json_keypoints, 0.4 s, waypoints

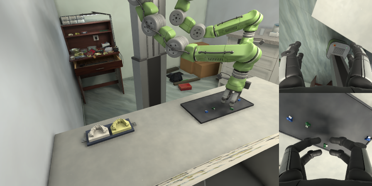R 557 -33 40, -7 -1 -100, -20 98 0, 19, tips 18 -18 131, 18 17 131, -18 17 131, -18 -17 131. L 399 381 122, 0 0 -100, 23 -97 0, 126, tips 18 74 147, 18 -74 147, -18 -74 147, -18 74 147. Base. Camera 843 -742 504, -73 47 -50, 57 81 -7
{"right": {"points": [566.0, -31.2, 159.3, 561.1, -51.8, 39.6, 553.3, -13.7, 39.7], "thumb": [18.4, -17.6, 130.6], "index": [18.4, 17.3, 130.8], "middle": [-18.4, 17.4, 130.5], "ring": [-18.4, -17.4, 130.8]}, "left": {"points": [399.5, 381.1, 241.6, 416.2, 310.1, 121.5, 382.8, 452.3, 121.7], "thumb": [18.4, 74.0, 146.6], "index": [18.4, -74.1, 146.5], "middle": [-18.4, -74.1, 146.5], "ring": [-18.4, 74.1, 146.5]}, "base": [0.0, 0.0, 0.000]}

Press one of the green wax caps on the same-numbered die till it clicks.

{"right": {"points": [565.6, -33.9, 154.2, 561.1, -54.4, 34.4, 553.5, -16.5, 34.5], "thumb": [18.4, -18.0, 130.5], "index": [18.4, 16.9, 130.3], "middle": [-18.4, 16.9, 130.1], "ring": [-18.4, -17.7, 130.9]}, "left": {"points": [399.3, 379.8, 241.8, 415.4, 309.2, 121.5, 383.4, 451.7, 122.2]}, "base": [-0.3, 0.1, 0.000]}
